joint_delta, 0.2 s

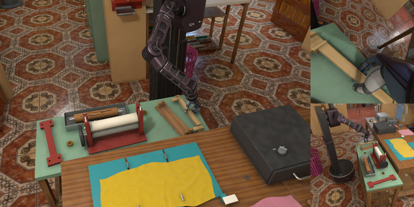R joints 59 56 -96 85 89 -46 -51, 422 -266 20, -8 -33 -94, 21 92 -34, 33, tips 12 16 105, 20 62 106, 5 62 105, -8 34 55, -18 33 50. Torso joints 743. Base. Camera 1203 -1117 1080, -59 46 -66, 59 80 2

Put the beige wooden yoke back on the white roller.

R500500500499502499499489t500506500i500494500m501496500r500500500l500500500 B500500500
